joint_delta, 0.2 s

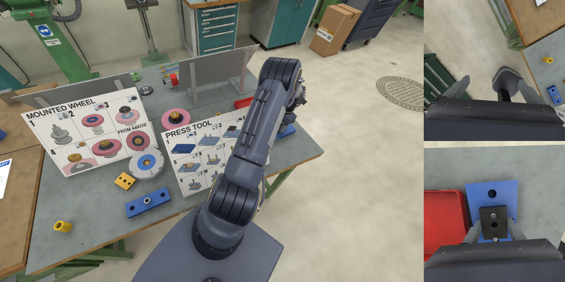R joints 72 40 -20 71 14 52 23, 112 -730 41, -1 0 -100, -90 43 1, 56. L joints 10 6 -22 84 -15 80 -6, 359 478 327, 0 0 -100, 42 -91 0, 110. Torso joints 586. Base. Head -52 55. Camera 16 -58 739, 36 -45 -82, -78 -62 0

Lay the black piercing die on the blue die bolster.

R499500499499499502502512 B500500500
